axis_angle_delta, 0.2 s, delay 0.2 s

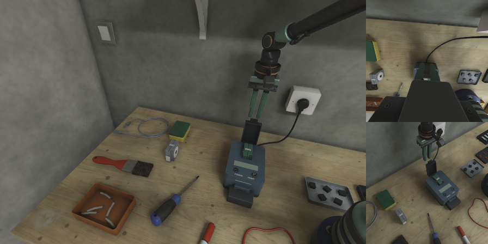R 399 -52 160, 0 0 -100, -77 -64 0, 14. Camera 56 417 521, 70 -39 -60, -49 -87 0

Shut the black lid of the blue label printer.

position: -2.8 3.3 -1.0; rotation: -0.12 -0.99 0.02 0.3
